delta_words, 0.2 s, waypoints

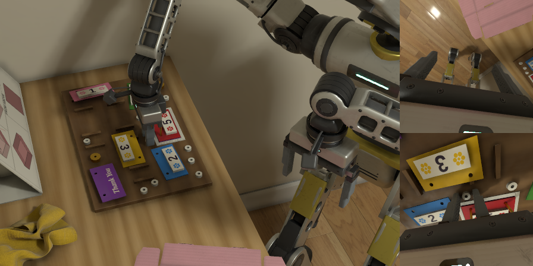R -114 1133 1200, 0 100 0, -32 0 95, 26. L 221 891 821, 0 100 0, -77 0 63, 110. Base. Camera 1159, 1 68 73, 100 -1 0

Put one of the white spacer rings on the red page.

R close 14 B500500500
